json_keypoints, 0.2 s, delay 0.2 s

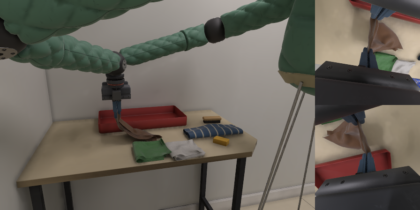R 789 224 126, -11 6 -99, 47 88 0, 2. L 707 267 127, 6 -3 -100, -47 -88 0, 3. Base. Camera -55 697 417, 73 -62 -28, -65 -76 0
{"right": {"points": [802.0, 216.4, 245.4, 783.6, 213.7, 126.4, 793.9, 233.3, 126.4]}, "left": {"points": [700.0, 270.6, 246.9, 701.9, 256.7, 127.2, 712.7, 277.1, 127.2]}, "base": [0.0, 0.0, 0.000]}

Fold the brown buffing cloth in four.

{"right": {"points": [800.6, 214.2, 300.2, 782.9, 212.3, 181.2, 792.3, 230.0, 181.2]}, "left": {"points": [698.1, 268.2, 301.4, 700.6, 255.6, 181.7, 709.9, 273.3, 181.7]}}
